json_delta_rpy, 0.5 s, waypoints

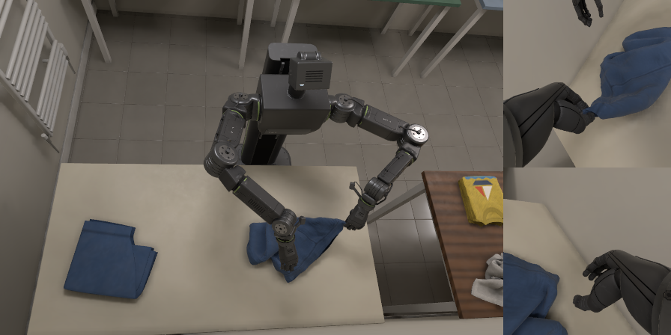R 644 -58 194, -1 -1 -100, 96 29 -1, 36, tips 13 17 104, 18 65 105, 3 66 105, -10 65 102, -23 67 92. L 512 216 153, 0 0 -100, -87 49 0, 0, tips 16 -41 101, 14 -53 106, 4 -42 103, -10 -42 102, -23 -44 92. Base. Camera 827 -359 1445, -40 14 -91, 7 99 12

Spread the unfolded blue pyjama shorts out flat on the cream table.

{"right": {"position": {"x": 39.8, "y": 37.3, "z": -94.1}, "rotation": {"roll": 0.3, "pitch": -0.6, "yaw": 9.3}, "thumb": {"thumb_x": 0.0, "thumb_y": -2.0, "thumb_z": 0.0}, "index": {"index_x": 0.0, "index_y": -0.8, "index_z": 0.1}, "middle": {"middle_x": 0.0, "middle_y": -1.6, "middle_z": -0.8}, "ring": {"ring_x": 0.0, "ring_y": -0.1, "ring_z": 0.0}, "little": {"little_x": 0.1, "little_y": -0.2, "little_z": 0.0}}, "left": {"position": {"x": 0.2, "y": -0.7, "z": 0.6}, "rotation": {"roll": 0.4, "pitch": -0.2, "yaw": 0.0}, "thumb": {"thumb_x": 1.0, "thumb_y": -20.3, "thumb_z": -12.1}, "index": {"index_x": 3.3, "index_y": 22.1, "index_z": -9.1}, "middle": {"middle_x": 0.3, "middle_y": 5.2, "middle_z": -2.6}, "ring": {"ring_x": 0.0, "ring_y": -0.6, "ring_z": 0.0}, "little": {"little_x": 0.2, "little_y": -0.8, "little_z": 0.0}}, "base": {"forward": 0.2, "left": 0.3, "turn_left": 0.0}}
